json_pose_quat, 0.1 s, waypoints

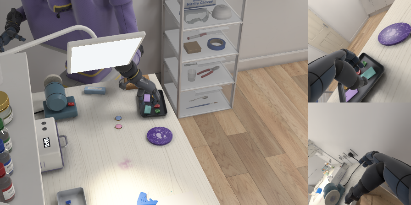R 368 -113 153, 36 92 -14, 90 -38 -19, 83, tips 17 -11 104, 26 92 107, 7 92 107. L 313 537 41, -2 -2 -100, 40 -92 1, 26, tips 17 -19 106, 26 -61 106, 7 -61 106. Camera 1583 1280 1208, -68 -38 -62, -49 87 0
{"right": {"position": [0.368, -0.113, 0.153], "rotation": [0.420, -0.661, -0.364, -0.504], "gripper": 0.083, "thumb": [0.017, -0.011, 0.104], "index": [0.026, 0.092, 0.107], "middle": [0.007, 0.092, 0.107]}, "left": {"position": [0.313, 0.537, 0.041], "rotation": [0.008, 0.979, 0.204, -0.010], "gripper": 0.026, "thumb": [0.017, -0.019, 0.106], "index": [0.026, -0.061, 0.106], "middle": [0.007, -0.061, 0.106]}}

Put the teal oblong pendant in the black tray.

{"right": {"position": [0.368, -0.114, 0.154]}, "left": {"position": [0.313, 0.537, 0.049], "thumb": [0.017, -0.019, 0.105]}}
